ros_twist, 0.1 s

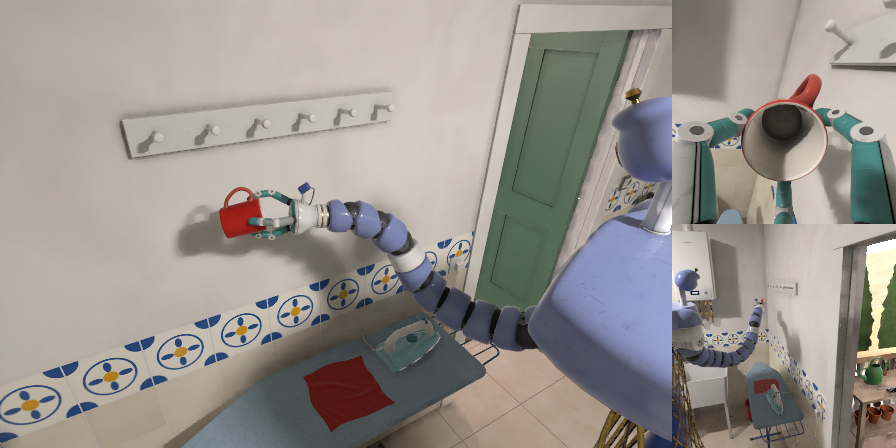R 649 551 1620, 27 96 10, 94 -23 -25, 72, tips 0 -44 146, 38 22 146, -38 22 146. Camera -167 769 2049, 77 -42 -48, -48 -88 0

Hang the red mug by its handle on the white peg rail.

twist: {linear: {x: 0.073, y: 0.025, z: 0.164}, angular: {x: 0.36, y: -0.39, z: 0.28}}
gripper: {position: 0.057}
thumb: {thumb_x: 0.000, thumb_y: 0.000, thumb_z: 0.000}
index: {index_x: 0.000, index_y: 0.000, index_z: 0.000}
middle: {middle_x: 0.000, middle_y: 0.000, middle_z: 0.000}
